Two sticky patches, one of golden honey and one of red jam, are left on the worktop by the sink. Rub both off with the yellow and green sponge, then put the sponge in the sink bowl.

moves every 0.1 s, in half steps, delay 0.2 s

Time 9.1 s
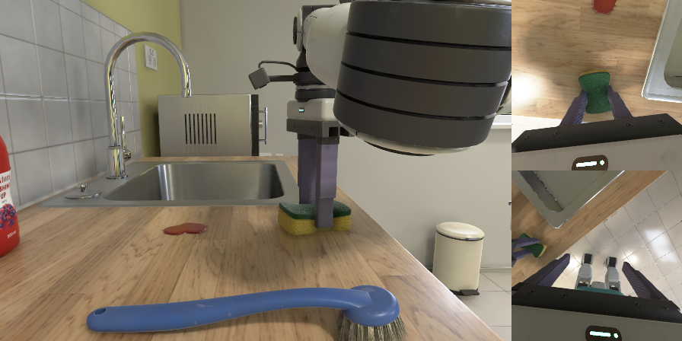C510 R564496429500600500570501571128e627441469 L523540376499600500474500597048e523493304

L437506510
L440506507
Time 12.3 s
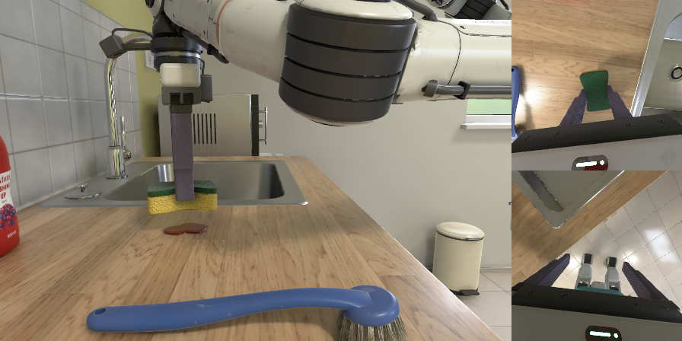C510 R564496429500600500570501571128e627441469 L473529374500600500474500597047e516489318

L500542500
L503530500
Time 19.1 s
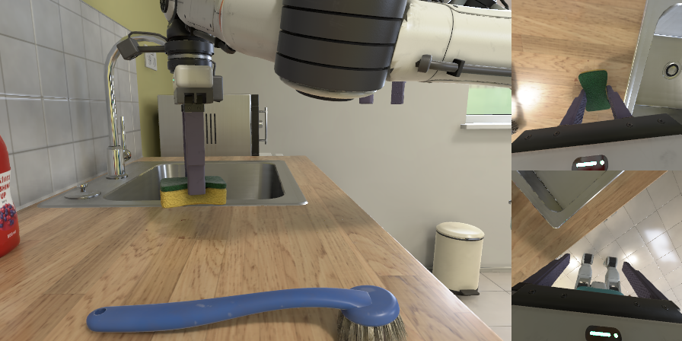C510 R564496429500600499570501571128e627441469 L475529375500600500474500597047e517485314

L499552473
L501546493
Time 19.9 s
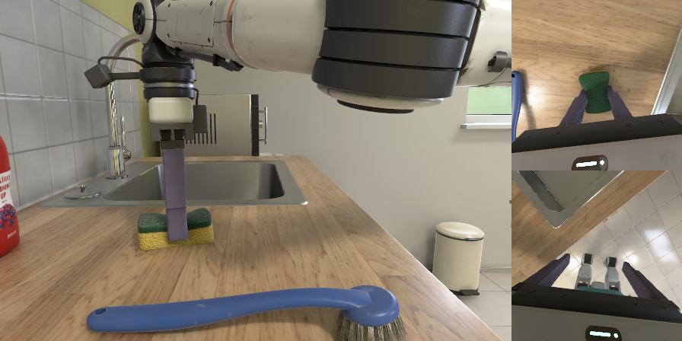C510 R564496429500600500570501571128e627441469 L471539363500600500474500597048e520487308

L547508512
L512506505
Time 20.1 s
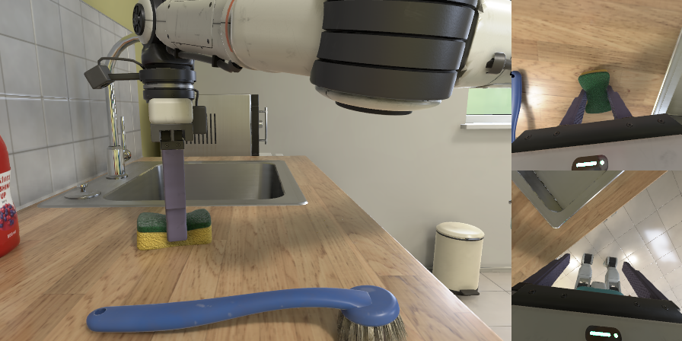C510 R564496429500600500570501571128e627441469 L473539364500600500474500597048e520487307

L474506494
L455506489
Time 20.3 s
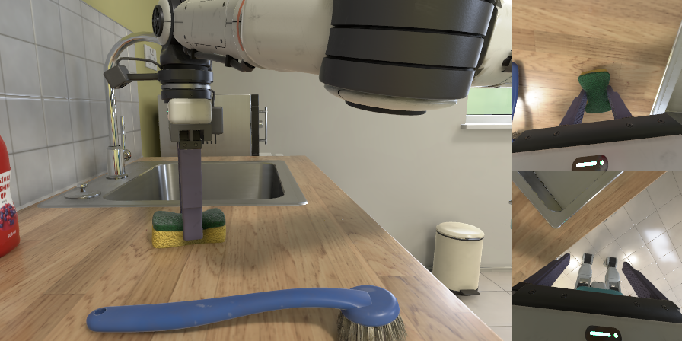C510 R564496429500600500570501571128e627441469 L478539365499600500474500597048e521487306

L455506486
L488506495
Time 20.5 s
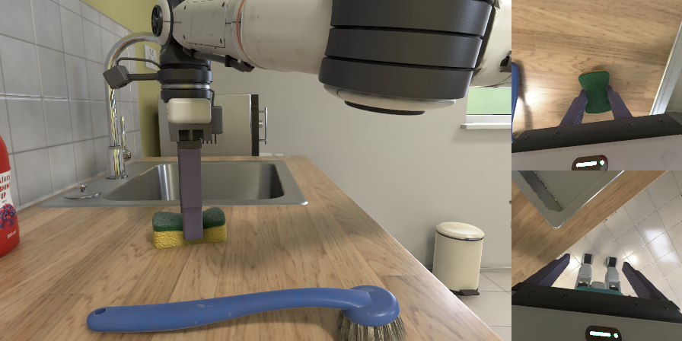C510 R564496429500600500570501571128e627441469 L476539365500600500474500597048e521487307

L525506507
L545506511
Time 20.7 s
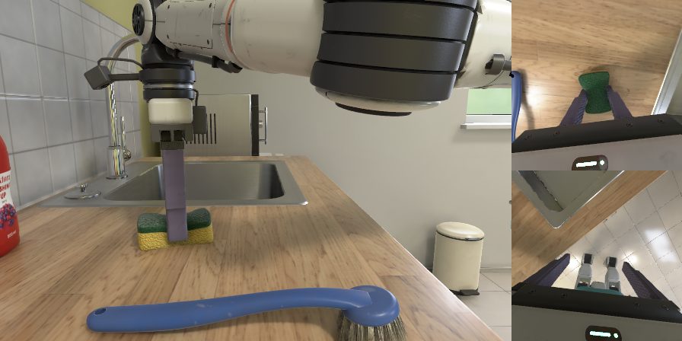C510 R564496429500600500570501571128e627441469 L471539363500600500474500597048e520488308

L545506511
L512508505
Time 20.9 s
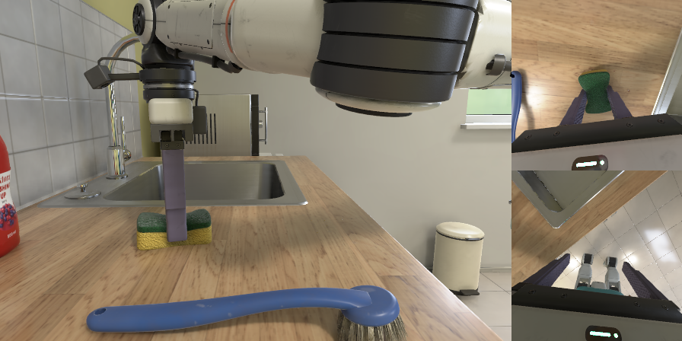C510 R564496429500600500570501571128e627441469 L474539364499600500474500597048e521488306

L474508494
L455506489
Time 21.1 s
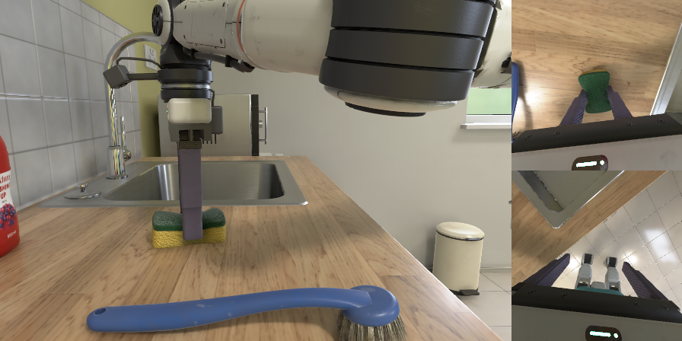C510 R564496429500600500570501571128e627441469 L478539365499600500474500597048e521488306

L453506488
L488506495
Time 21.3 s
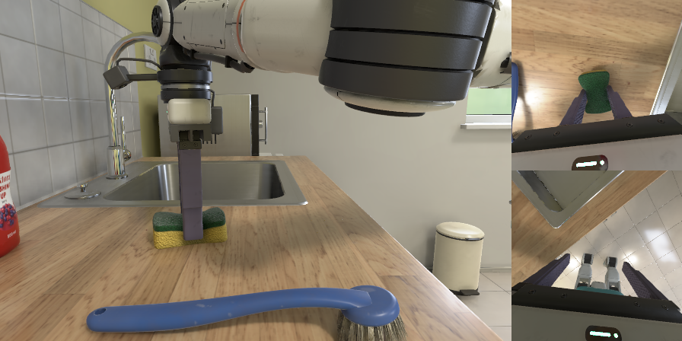C510 R564496429500600500570501571128e627441469 L476540365500600500474500597048e521488307

L526506506
L545506511
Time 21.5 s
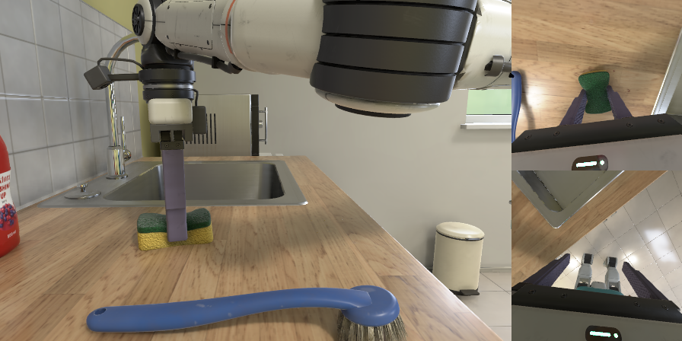C510 R564496429500600500570501571128e627441469 L471540364500600500474500597048e520488309

L545506511
L512506505
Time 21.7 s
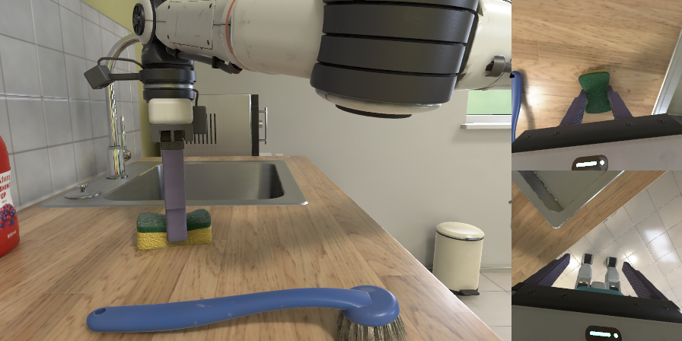C510 R564496429500600500570501571128e627441469 L473540364500600500474500597048e520488307

L478506495
L475498495
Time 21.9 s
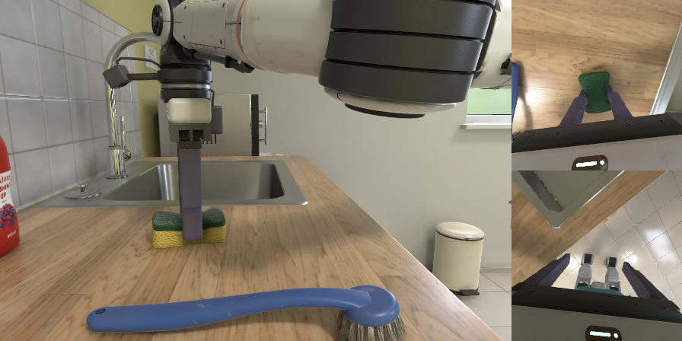C510 R564496429500600500570501571128e627441469 L478539365499600500474500597048e521488306

L486486499
Re500502500 L489472514e489488520
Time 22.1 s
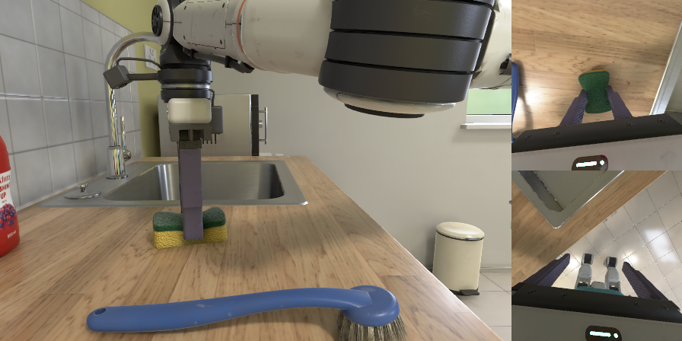C510 R564496429500600500570501571128e627441469 L476539365500600500474500597048e521488307

L482464532
L472474552
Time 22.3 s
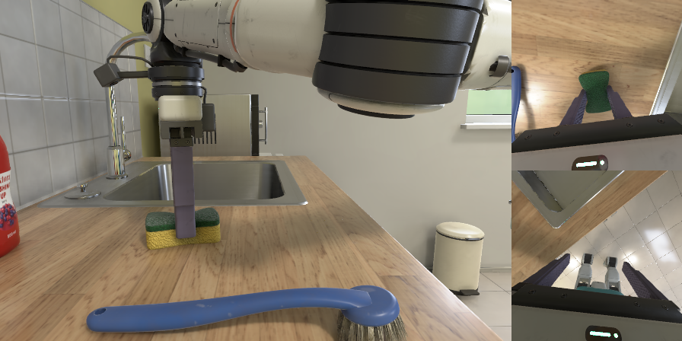C510 R564496429500600500570500571128e627441469 L474538365500600500474500597048e520487309

L465494565
L471518557
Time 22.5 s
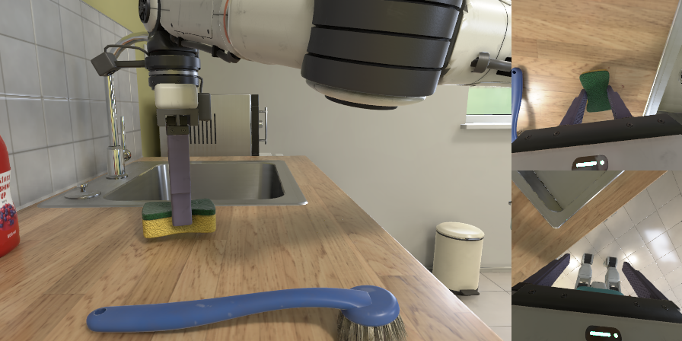C510 R564496429500600500570501571128e627441469 L473534368500600500474500597048e519486311

L481534539
L490534518
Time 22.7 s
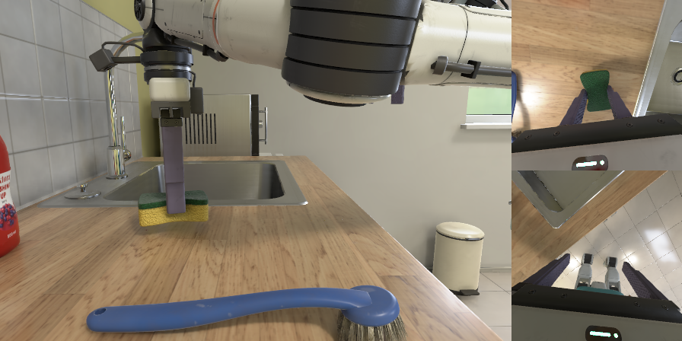C510 R564496429500600500570501571128e627441469 L468534376501600500474500597047e515486322

L499526504
L517516504
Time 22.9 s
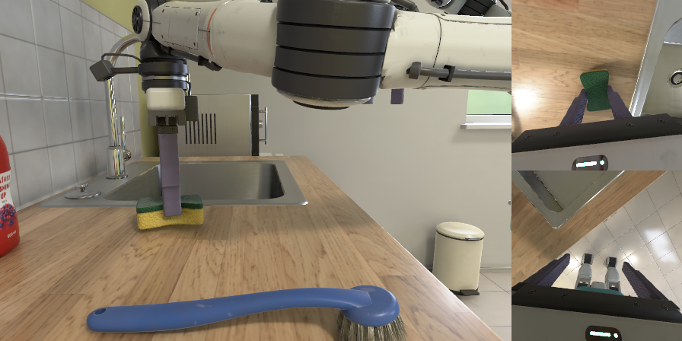C510 R564496429500600500570501571128e627441469 L467537379501600499474501597047e514487324

L529512508
L509510502
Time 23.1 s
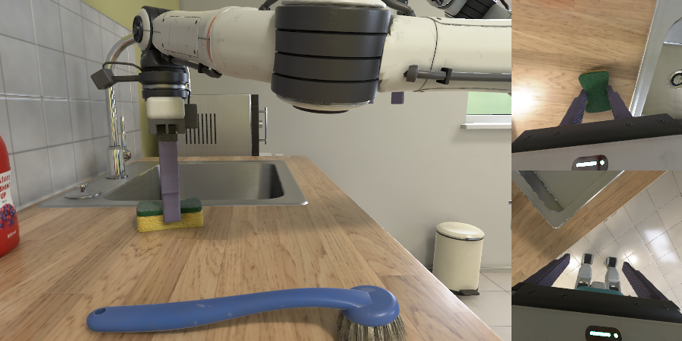C510 R564496429500600500570501571128e627441469 L467539380500600500474500597048e514488323

L479508493
L460508488
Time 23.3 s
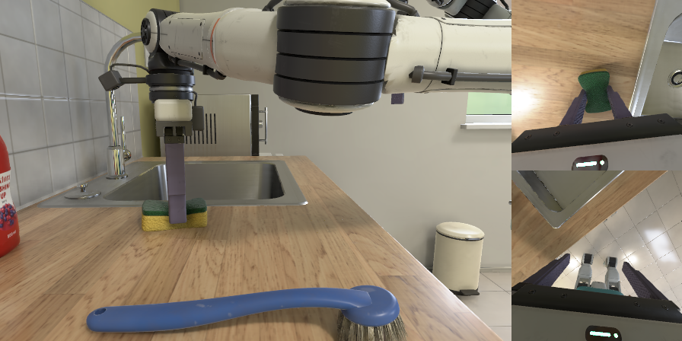C510 R564496429500600500570501571128e627441469 L470539381499600500474500597048e515488323

L459508487
L489508494
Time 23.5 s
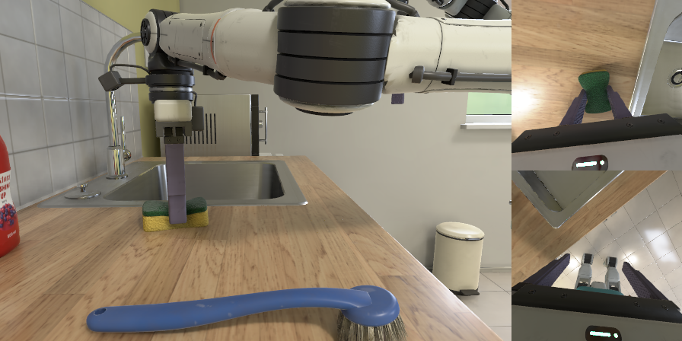C510 R564496429500600500570501571128e627441469 L467539380500600500474500597048e514488325

L523506503
L541506507
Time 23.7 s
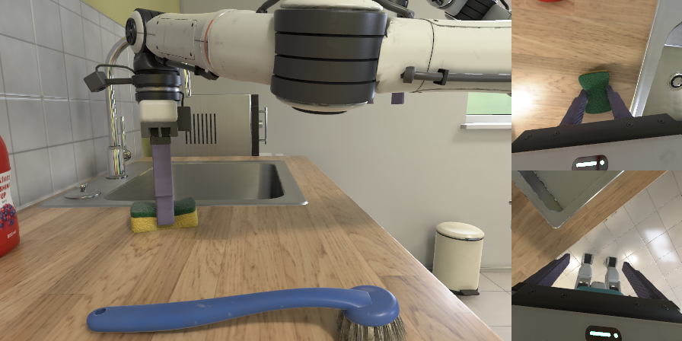C510 R564496429500600500570501571128e627441469 L463540379501600500474500597048e514487326

L542508509
L512506502
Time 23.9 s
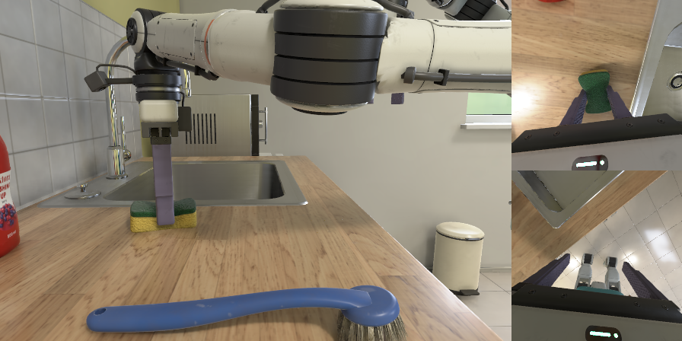C510 R564496429500600500570501571128e627441469 L465539380500600500474500597048e514488325

L478506492
L459508487
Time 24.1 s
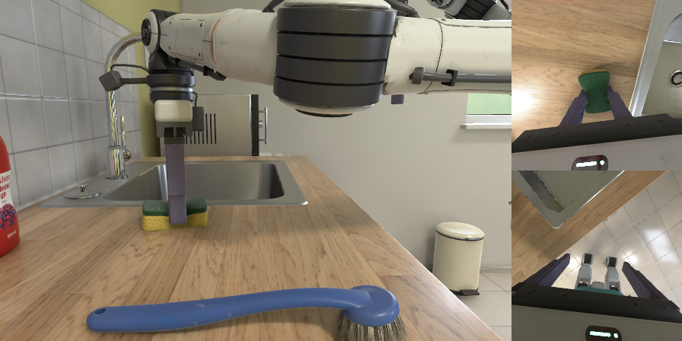C510 R564496429500600500570501571128e627441469 L469539381499600500474500597048e515488322

L459508487
L489506494
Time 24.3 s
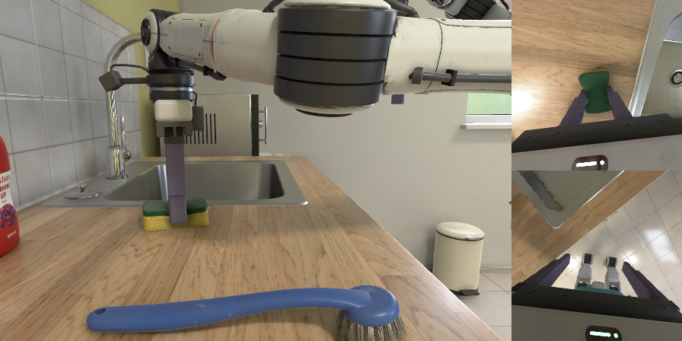C510 R564496429500600500570501571128e627441469 L467539380500600500474500597048e514488325

L519504502
L522494502
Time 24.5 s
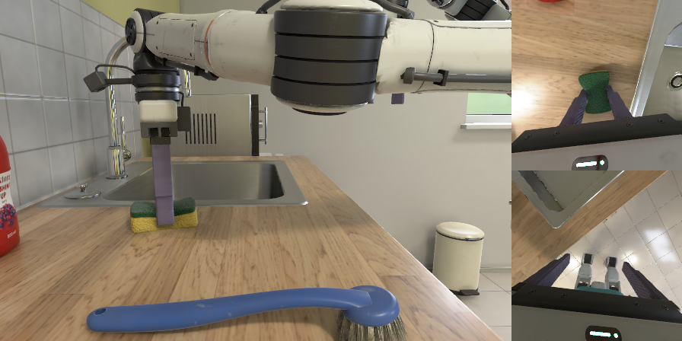C510 R564496429500600500570501571128e627441469 L464540379501600500474500597048e514488326

L515478504
L507456516
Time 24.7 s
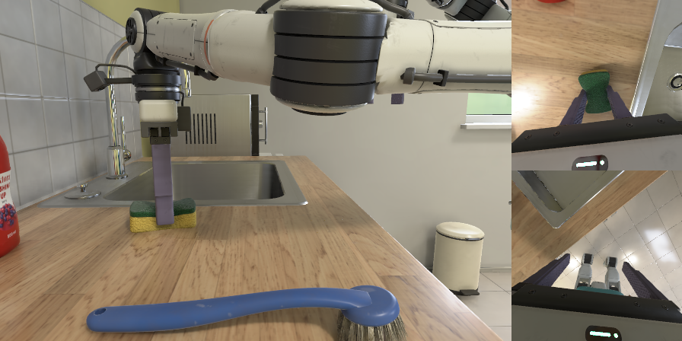C510 R564496429500600500570501571128e627441469 L465539380500600500474500597048e514488325

L510440534
L519456565
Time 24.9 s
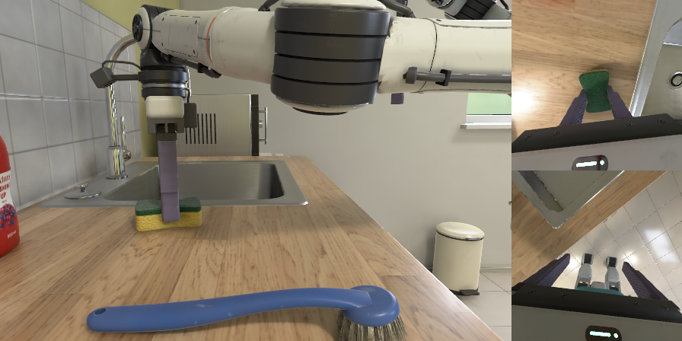C510 R564496429500600500570501571128e627441469 L467537380500600500474500597048e514487325

L526482591
L529498604
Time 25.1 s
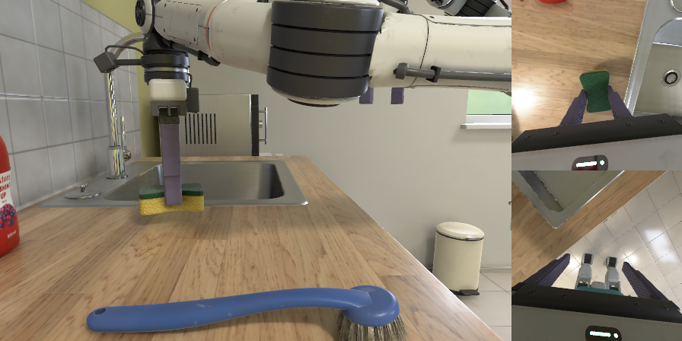C510 R564496429500600500570500571128e627441469 L468531383500600500474500597047e513485328

L527500605
L527498597
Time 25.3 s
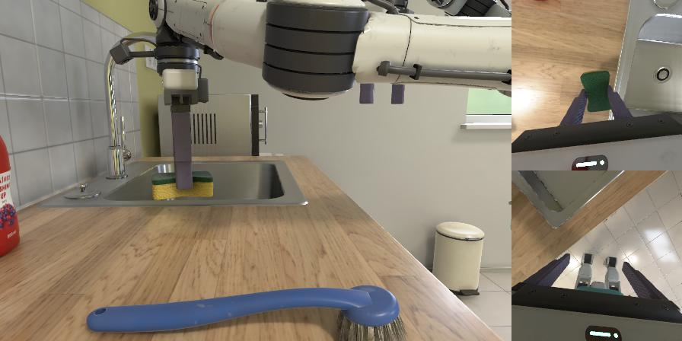C510 R564496429500600500570500571128e627441469 L470529393500600500474500597047e512484335

L524500587
L518500564
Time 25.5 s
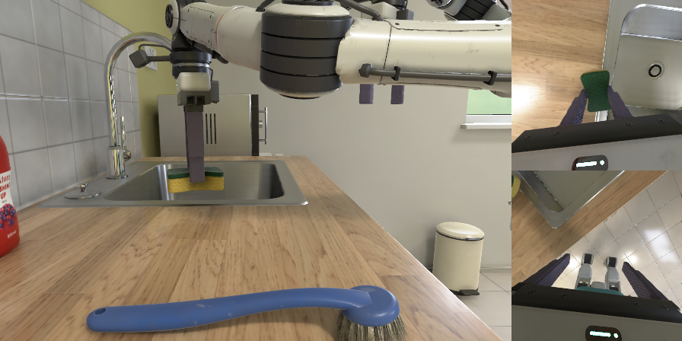C510 R564496429500600500570500571128e627441469 L473529405500600499474501597047e512483345

L510500539
L504500517
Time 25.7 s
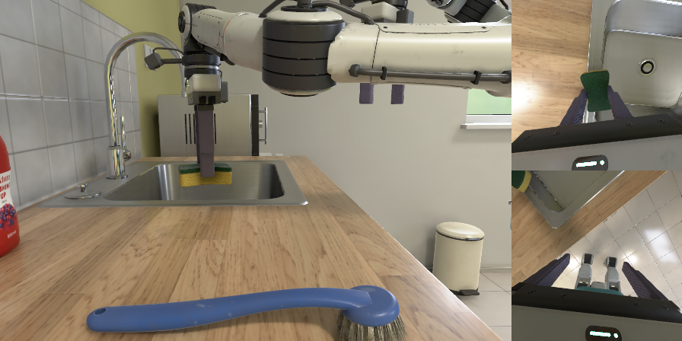C510 R564496429500600500570500571128e627441469 L476529414500600499474501597047e513483353

hold
hold
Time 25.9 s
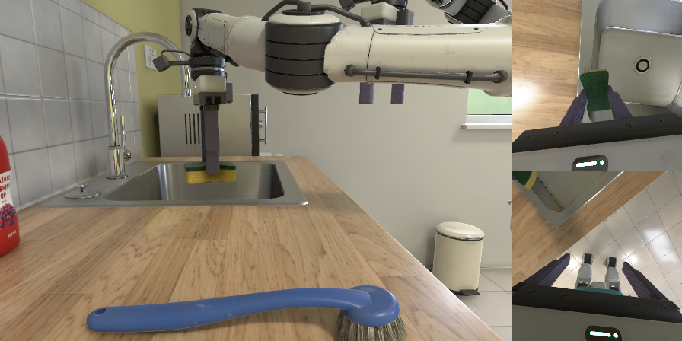C510 R564496429500600500570500571128e627441469 L477529419500600499474501597047e513482357

hold
hold
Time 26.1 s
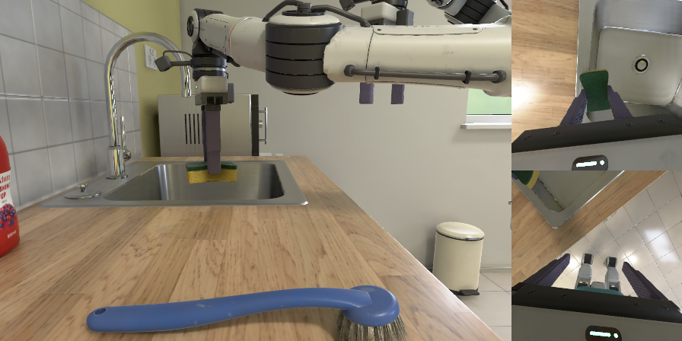C510 R564496429500600500570501571128e627441469 L478529420500600499474501597047e514482357

L503500513
L507500529
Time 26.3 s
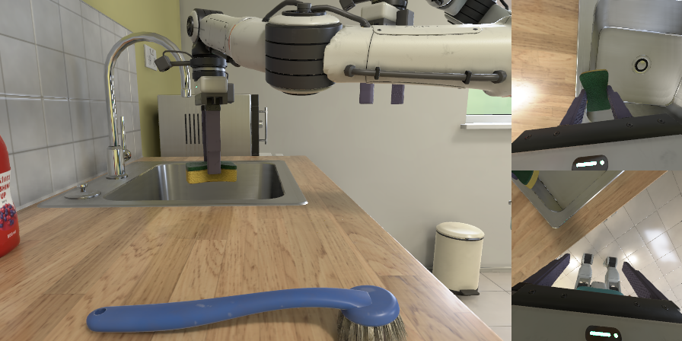C510 R564496429500600500570501571128e627441469 L478529420500600500474500597047e514482357

L516500557
L523504579
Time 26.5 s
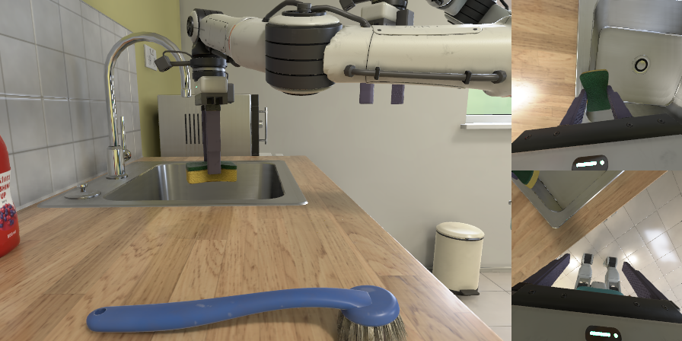C510 R564496429500600500570500571128e627441469 L478529421500600500474500597047e514482358

L524524587
L521548579
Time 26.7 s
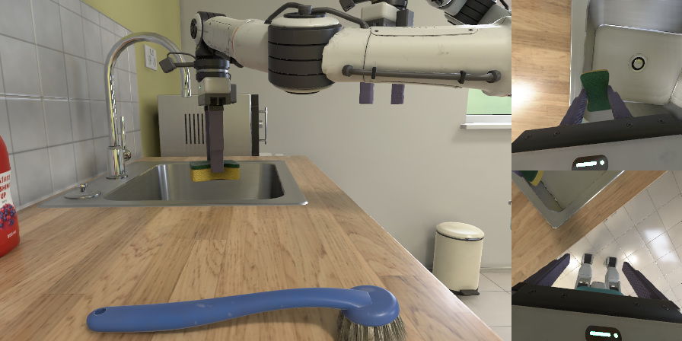C510 R564496429500600500570500571128e627441469 L480529429501600500474500597047e517481368

L513578550
L505600519
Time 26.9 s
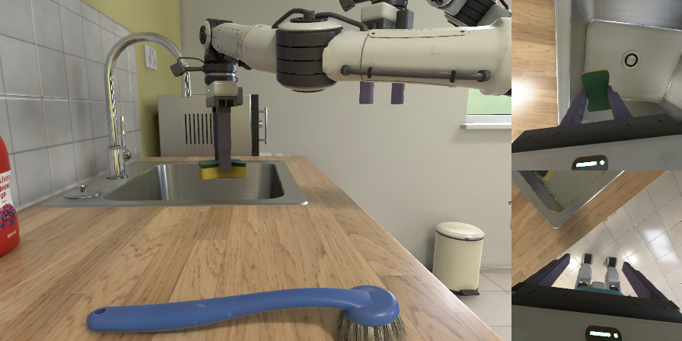C510 R564496429500600500570501571128e627441469 L483532438501600499474501597047e520482377

L500610503
L498610499
